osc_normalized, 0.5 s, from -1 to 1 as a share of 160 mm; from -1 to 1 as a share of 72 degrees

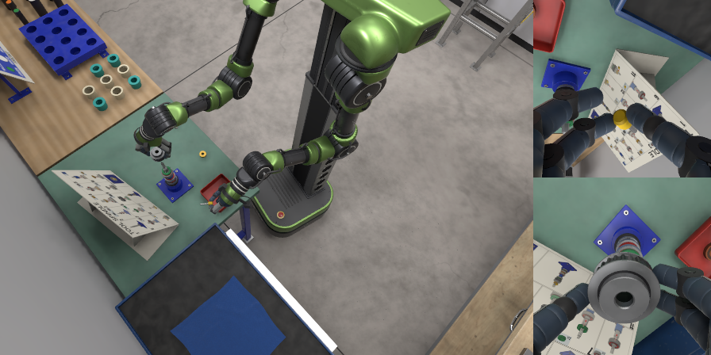R 616 -106 1121, 1 0 -100, -87 50 -1, 46, tips 0 -32 145, 12 32 147, -12 31 146. L 525 182 1131, 51 -27 -82, 75 61 26, 12, tips 0 12 146, 12 -24 147, -12 -11 147. Base. Camera 592 595 2257, -23 -33 -92, -86 51 3

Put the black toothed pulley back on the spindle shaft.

[0.005, 0.049, -0.083, 0.000, 0.000, 0.000, 0.50, 0.000, 0.000, 0.000, 0.000, 0.000, 0.000, 0.000, 0.000, 0.000, -0.001, 0.000, 0.000, 0.000, 0.000, 0.000, 1.00, 0.000, 0.000, 0.000, 0.000, 0.000, 0.000, 0.000, 0.000, 0.000, 0.000, 0.000, 0.000]
